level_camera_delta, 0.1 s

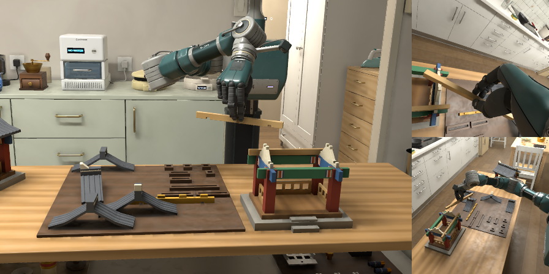R 89 229 1115, 0 100 -3, -38 -3 -93, 5, tips 15 36 124, 24 55 126, 7 57 125, -10 43 56, -22 41 51. Base. Camera 480, 1 25 97, 100 -3 0

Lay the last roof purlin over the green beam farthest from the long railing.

R550502475498486499495t502515495i498491497m499493497r500499500l501499501 B500500500
